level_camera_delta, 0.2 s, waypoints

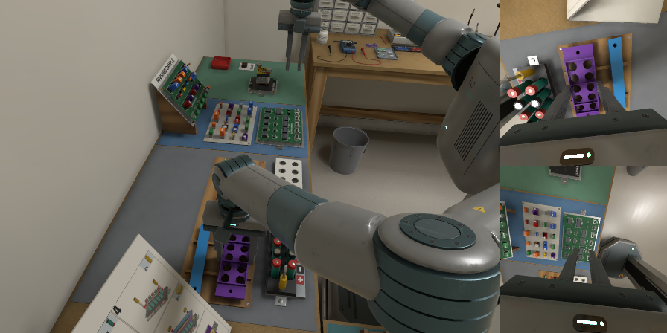R 159 434 999, -1 100 -1, 99 1 -11, 28. L -15 643 400, 0 100 0, -99 0 11, 63. Base. Camera 669, 2 67 75, 100 -3 0

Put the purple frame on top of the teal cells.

R500500500 L503475500500500500490 B500500500
